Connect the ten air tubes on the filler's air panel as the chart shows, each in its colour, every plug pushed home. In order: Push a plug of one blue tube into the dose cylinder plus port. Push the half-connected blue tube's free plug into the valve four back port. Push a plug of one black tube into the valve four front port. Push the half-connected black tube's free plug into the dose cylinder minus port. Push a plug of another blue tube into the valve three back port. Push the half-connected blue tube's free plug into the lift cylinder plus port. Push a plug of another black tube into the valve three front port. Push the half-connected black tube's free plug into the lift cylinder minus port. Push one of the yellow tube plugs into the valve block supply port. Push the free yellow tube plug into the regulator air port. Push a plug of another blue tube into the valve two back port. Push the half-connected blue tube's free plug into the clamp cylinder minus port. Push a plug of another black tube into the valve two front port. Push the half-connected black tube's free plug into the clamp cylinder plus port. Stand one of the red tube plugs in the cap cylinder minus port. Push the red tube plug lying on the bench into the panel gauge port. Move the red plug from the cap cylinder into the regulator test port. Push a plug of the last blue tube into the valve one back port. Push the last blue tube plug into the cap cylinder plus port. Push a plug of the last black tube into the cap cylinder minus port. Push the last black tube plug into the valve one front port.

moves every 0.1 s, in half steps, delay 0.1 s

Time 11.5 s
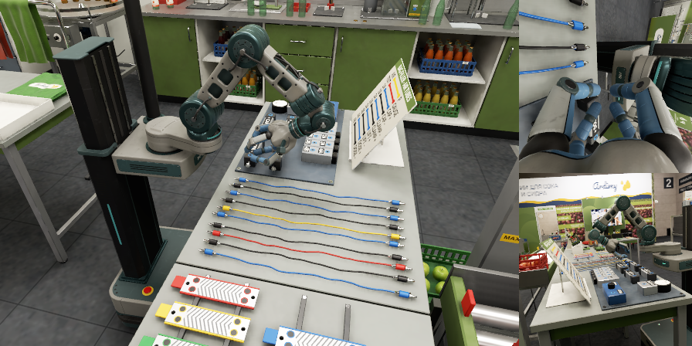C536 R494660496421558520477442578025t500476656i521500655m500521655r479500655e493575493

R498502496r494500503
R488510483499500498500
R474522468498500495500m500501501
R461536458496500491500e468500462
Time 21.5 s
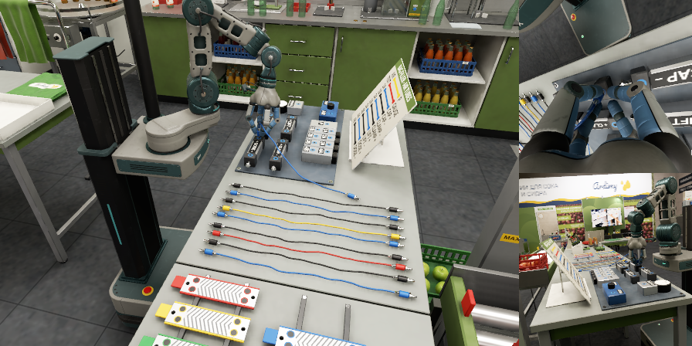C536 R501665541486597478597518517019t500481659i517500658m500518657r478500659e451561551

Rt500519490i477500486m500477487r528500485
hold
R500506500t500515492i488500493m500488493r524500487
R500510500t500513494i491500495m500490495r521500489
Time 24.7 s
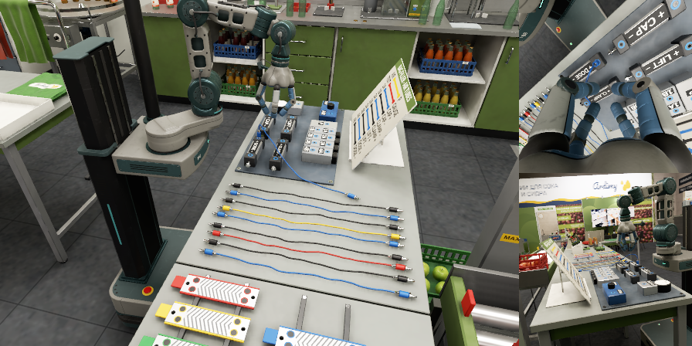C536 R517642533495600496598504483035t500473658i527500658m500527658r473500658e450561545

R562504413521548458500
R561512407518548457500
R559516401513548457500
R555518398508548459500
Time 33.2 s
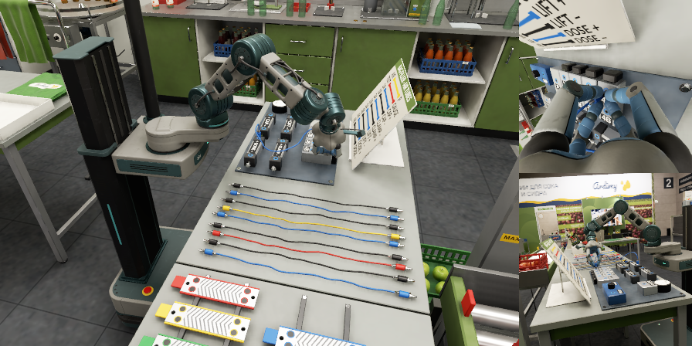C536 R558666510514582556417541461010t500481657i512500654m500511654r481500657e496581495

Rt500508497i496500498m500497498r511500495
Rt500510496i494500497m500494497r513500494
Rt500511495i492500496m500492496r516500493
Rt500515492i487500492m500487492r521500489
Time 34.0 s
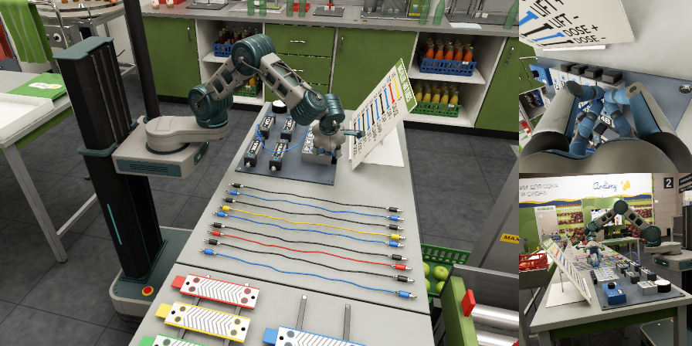C536 R558666510514582556417541461007t500483657i510500653m500508653r482500656e496581495

R500506504486500504500
R501500506475500507500i482500488r527500483
R501496508469500509500t500513493i489500493m500489493r520500489
R502494504467500510500t500503498i502500501m500503501r507500497
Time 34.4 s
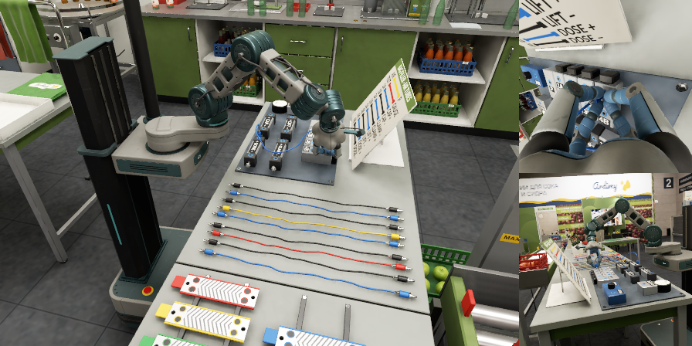C536 R558667510512588546416534457007t500483657i510500653m500508653r482500656e495578504

R502492505469500509500t500496500i511500504m500513504r497500500
R501490506471500509500t500496501i511500504m500513504r496500501
R501492506480500505500t500496501i509500503r496500501
Rt500504501i499500502m500499502r499500501
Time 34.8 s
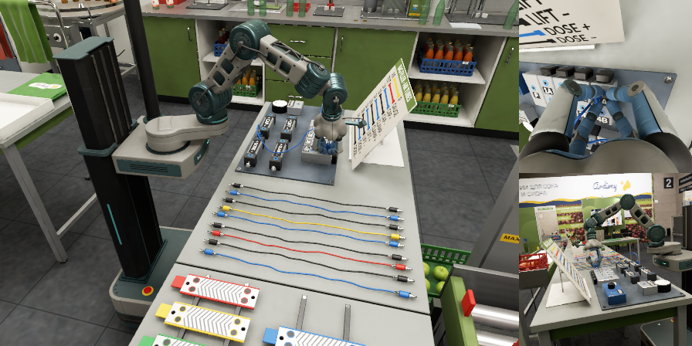C536 R558665510507596527415520452021t500479657i519500656m500519656r479500657e493574514

Rt500501500m500497501
R500498500
Rt500507497i493500497m500493497r510500497
Rt500516493i482500489m500482490r522500489
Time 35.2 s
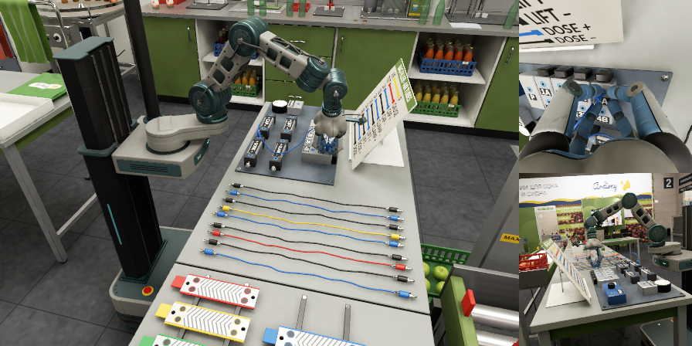C536 R558665510506597525415518451020t500479658i517500658m500517658r478500658e493574515

Rt500523487i472500480m500472481r532500480
R500502500t500522488i476500484r532500480
R500508500t500520489i481500487m500481487r530500482
R500510500r530500481
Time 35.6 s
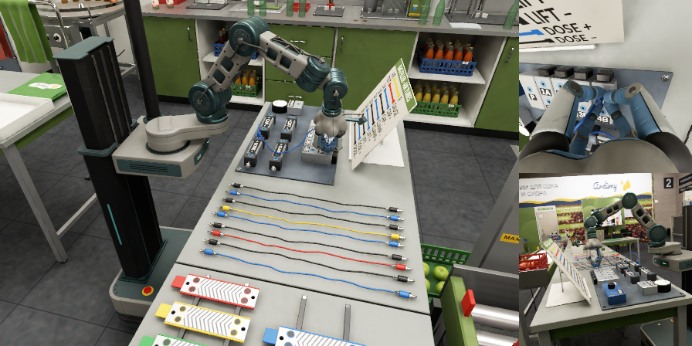C536 R558665510506597525415519451007t500483656i509500653m500509653r480500657e493574515

R498514501i481500487m500481487r531500481
R498518501
R498520501r531500481
R500524500
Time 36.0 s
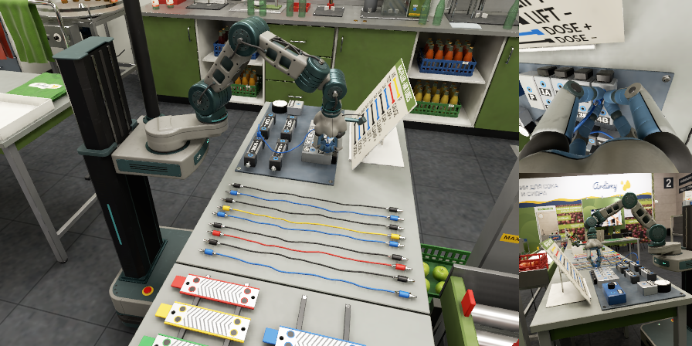C536 R558666510507596525415519451006t500484656i509500653m500509653r480500658e493574515

R499526503499500503500
R499526503t500518490i479500486m500479486r533500480
Rt500519489i478500484m500478484r534500478
Rr535500477
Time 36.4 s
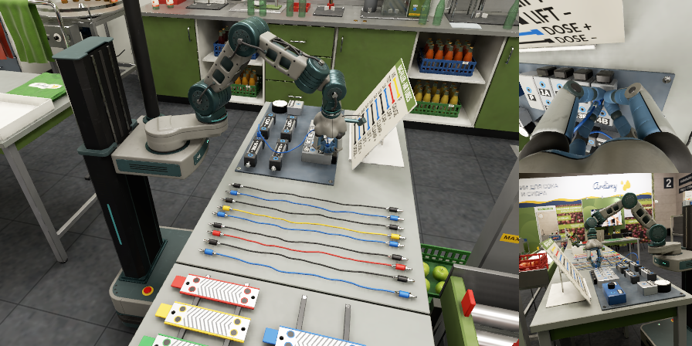C536 R558666510507596526415520451005t500485655i509500653m500509653r479500657e493574515

Rt500519489i477500483m500477483r536500477
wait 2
R499522503
hold
R500522500
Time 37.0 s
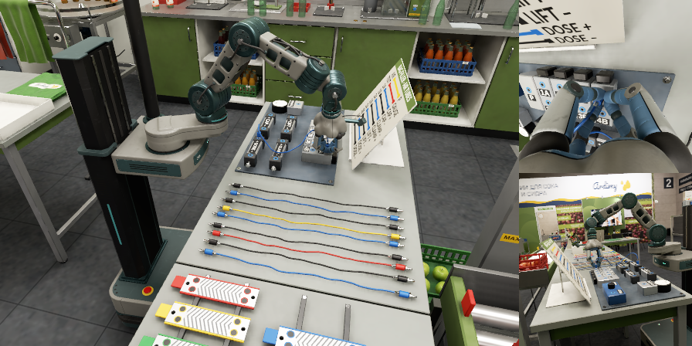C536 R558666511507596526415520451005t500485655i508500653m500509653r479500657e493575515

hold
hold
R501522502
hold
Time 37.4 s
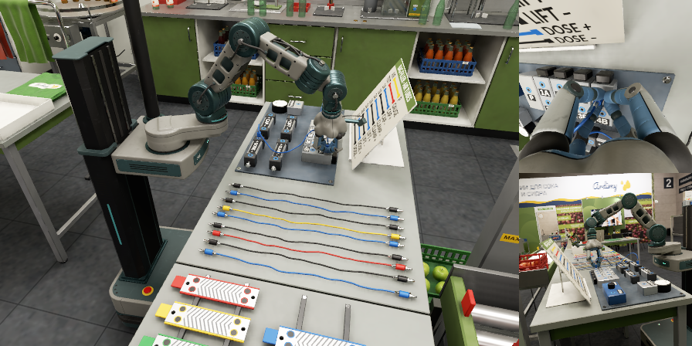C536 R558666510507596526415519451005t500485655i508500653m500509653r479500657e494575515

hold
R499516503
hold
R499512503t500514493i483500489m500483489r529500483
R498506501t500511495i488500493m500488493r524500488
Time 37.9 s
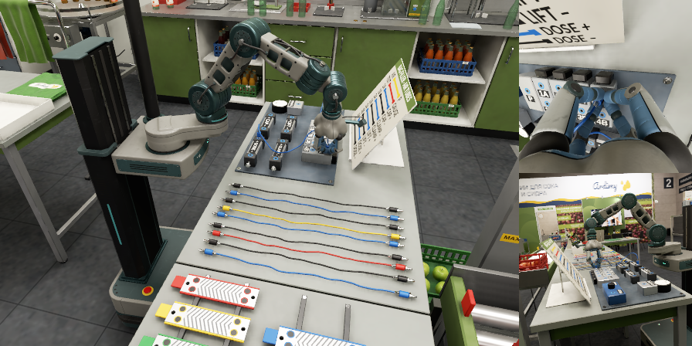C536 R558667510507596526415519451005t500485655i509500653m500509653r479500657e494575515

R498504501t500509496i491500494m500491494r522500489
Rt500502499i500500499m500500499r513500494
R499506503t500495501i511500503m500510503r502500498
Rt500492502i514500504m500514504r498500500
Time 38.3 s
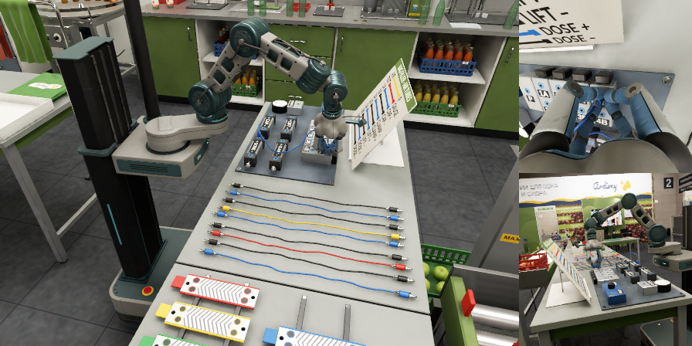C536 R558667510506597525415519451010t500483656i512500654m500512654r478500658e493575515

Rt500492503r498500500
Rt500493502m500507502
R500488500t500494501i508500502m500508502r495500500
R500466500t500497500i508500502m500508502r496500500
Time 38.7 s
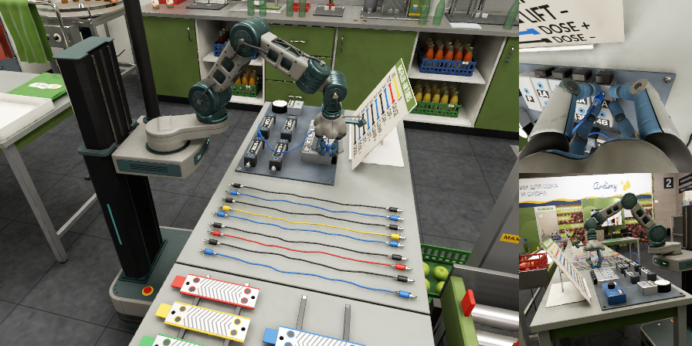C536 R558666511506597525415518451030t500474658i523500657m500523657r476500658e493574515

R497436497498500501500i505500501m500505501
R489410496496500502500t500500499i502500500m500502500
R478402495490496502500
R460406489483492506500i499500500m500499500
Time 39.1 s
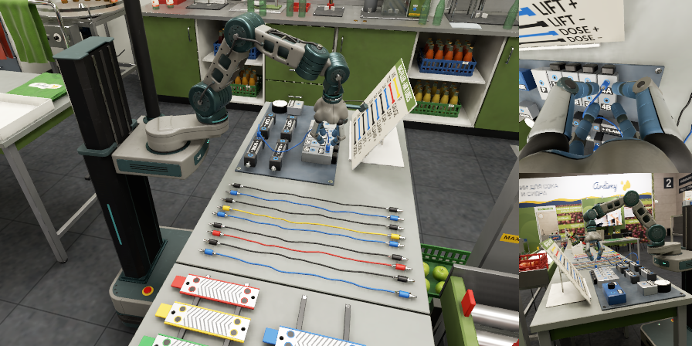C536 R556649510506598521415516450036t500473657i528500658m500528658r473500658e487570517

R455426492480476505500
R460456494484452503500
R466480493486438502500
R471490493487434501500e481494537
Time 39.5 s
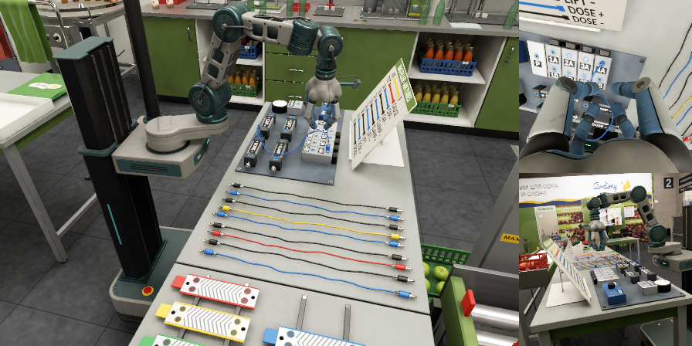C536 R547638507500600510434507425035t500473657i527500658m500527658r473500658e480566524

R470490496489432500500e479494536
R470494496490432498500
R468496492489432496500
R468498492489434496500
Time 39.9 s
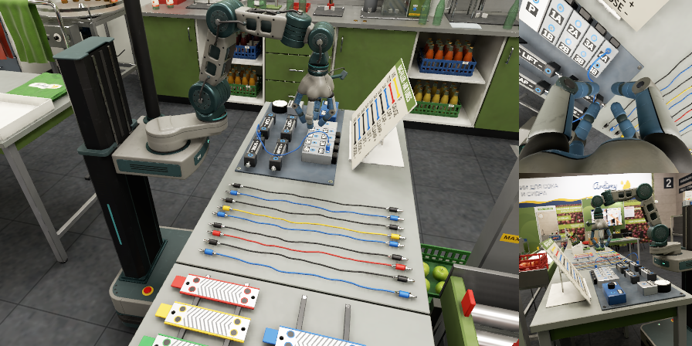C536 R541637506500600502478502402035t500473657i527500658m500527658r473500658e474564530

R470498496491434495500
R471500493493432494500
R469502494493432494500
R469504494495434494500
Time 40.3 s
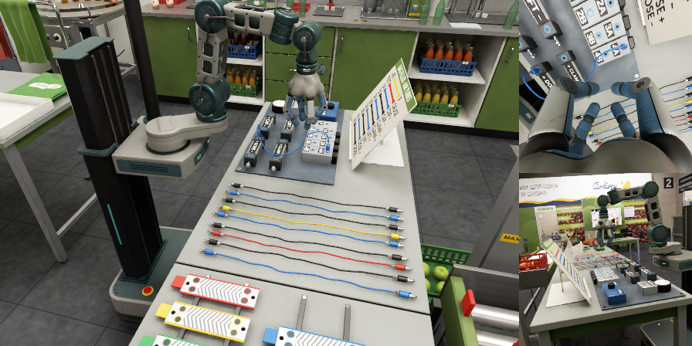C536 R534637505505600498528497404035t500473657i527500658m500527658r473500658e465562533

R469504494497434493500
R470504492497434493500
R471506493499434492500
R471506493500434491500
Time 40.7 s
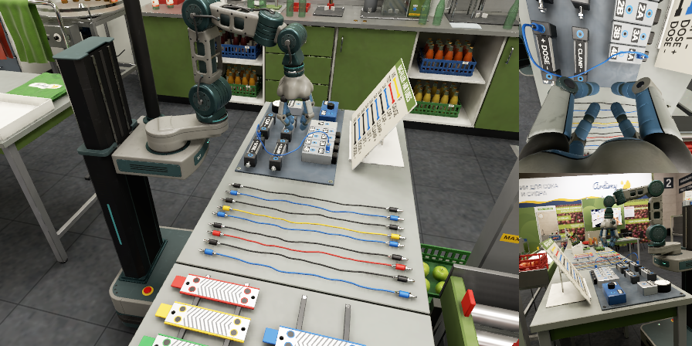C536 R528638503512599500570492429035t500473657i527500658m500527658r473500658e456561534

R470506492502434490500
R470506492503434492500
R471508493504434494500
R471510493504434494500
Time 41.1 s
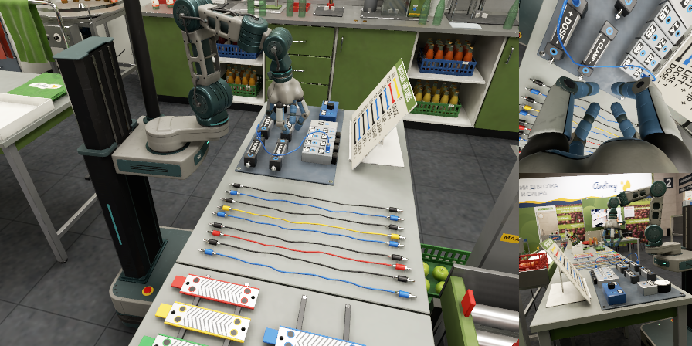C536 R522639502516598508595487470035t500473657i527500658m500527658r473500658e451562532

R472510491506434493500
R472508491508434494500
R472510491509432496500
R472510491509432496500
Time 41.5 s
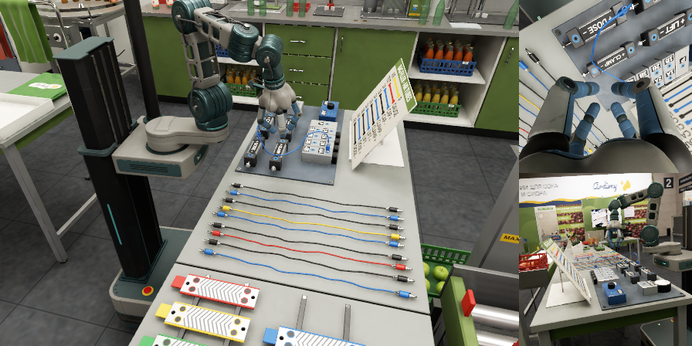C536 R515641500514597521597482519035t500473657i527500658m500527658r473500658e452562526

R474510492509434496500
R474512492510434498500e521496460
R474512492510434498500
R474512492509434500500
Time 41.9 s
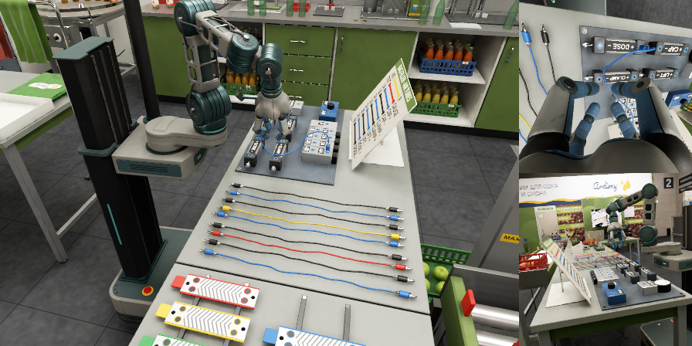C536 R509644499503595532575477562035t500473657i527500658m500527658r473500658e456561517

R474512492510434502500
R475512494510434502500
R477512493510434502500
R477512493509436505500
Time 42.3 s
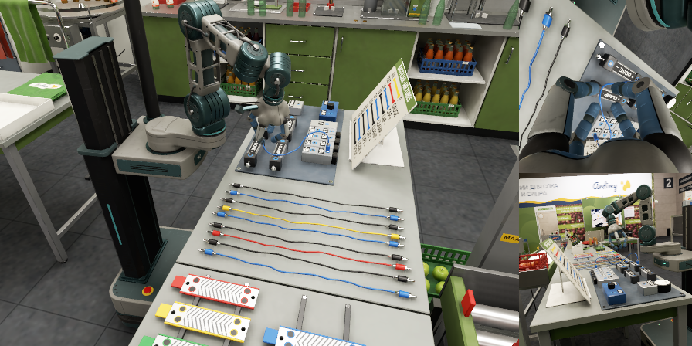C536 R503646497485592535538472588035t500473657i527500658m500527658r473500658e460561508

R477512493510436507500
R477512493508434507500
R477514493508434507500
R478514495507434510500
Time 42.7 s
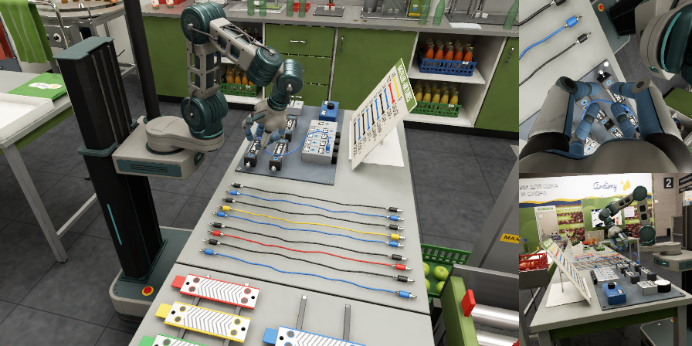C536 R498649495463589529494467594035t500473657i527500658m500527658r473500658e463562501

R475516494506438513500
R473518493507442516500
R472524486509458525500
R476532480510480533500
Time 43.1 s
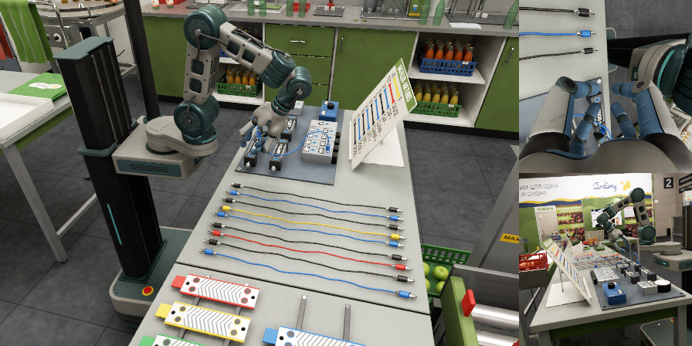C536 R492653493443581515462458583035t500473657i527500658m500527658r473500658e468564493

R482536480509494535500
R493534485508500532500
R501524493505500522500
R504512498502500510500
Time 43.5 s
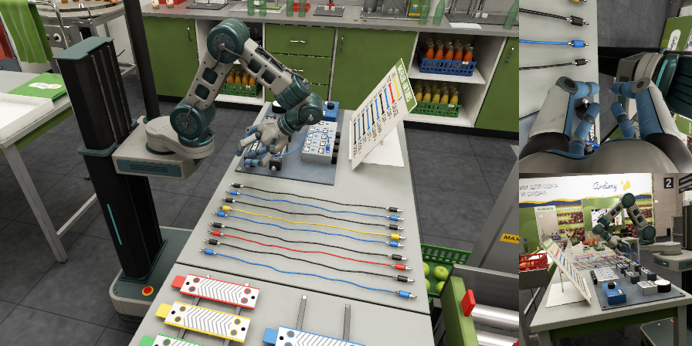C536 R489659490426565518472446579035t500473657i527500658m500527658r473500658e483571488

hold
hold
hold
R487510482501500502500
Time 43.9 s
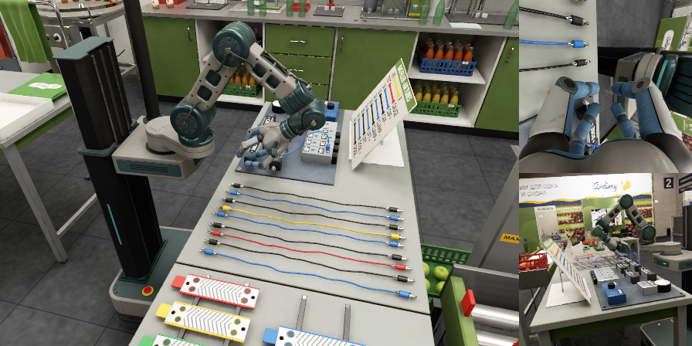C536 R489659490425564518472446579035t500473657i527500658m500527658r473500658e484572488

R475522463500500504500
R468536453501502508500
R468548457502502510500
R474554472501500508500
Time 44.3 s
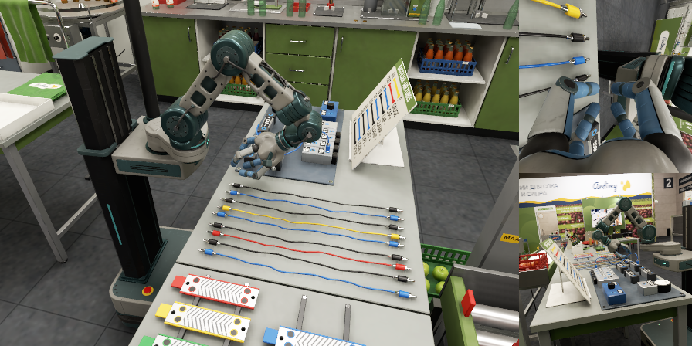C536 R483667481422559519476443579035t500473657i527500658m500527658r473500658e484578479

R483554486502500504500
R492544497
R498532501t500505501i494500500m500494500r505500500
R500522500t500510501
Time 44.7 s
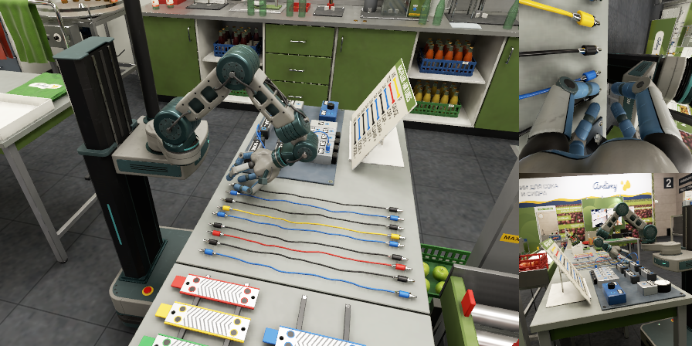C536 R481676479420557520477442578034t500473657i526500658m500526658r473500658e487584476

R500514500t500505500i494500500m500494500r505500500
R500512500t500505499i495500499m500495499r505500500
R500512500t500504498i495500498m500495498r503500499
R500512500t500508497i488500495m500488495r509500496
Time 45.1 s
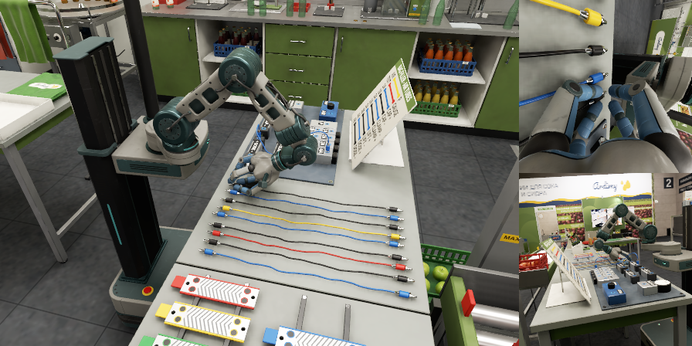C536 R481678479421557519477442578019t500481657i519500657m500519657r480500657e488585476

Rt500512494i483500491m500483491r516500492
R500506500t500513494i484500491m500484491r517500491
R500486500
R500466500i491500495m500491495
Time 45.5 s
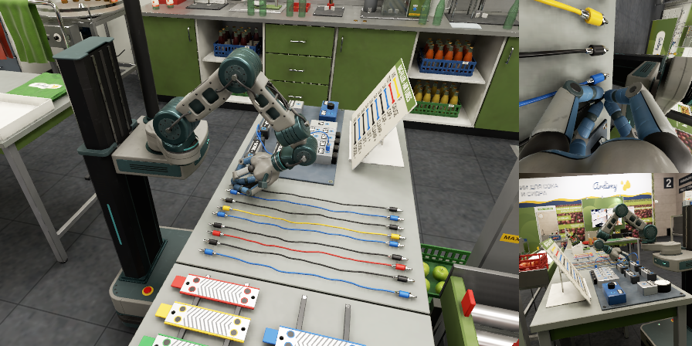C536 R481677479421558519477442578008t500483656i510500653m500510653r481500656e487584476

R498468501t500510496i494500497m500494497r514500493
Rt500505498i499500500m500499500r509500496
Rt500504499i501500501m500501501r507500497
Rt500504498
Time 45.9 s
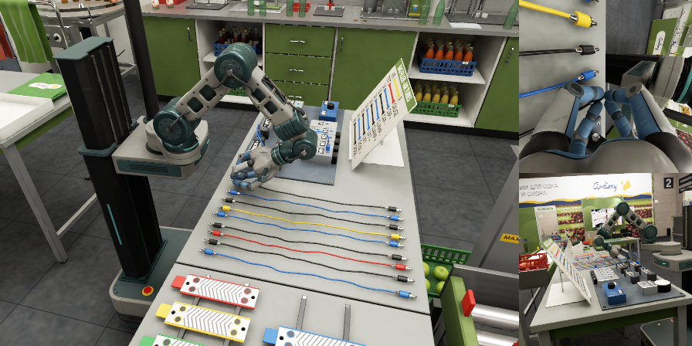C536 R481673479421558519477442578009t500483657i511500654m500511654r479500657e485582476

hold
hold
R504476500499496498500
R509448500497492493500
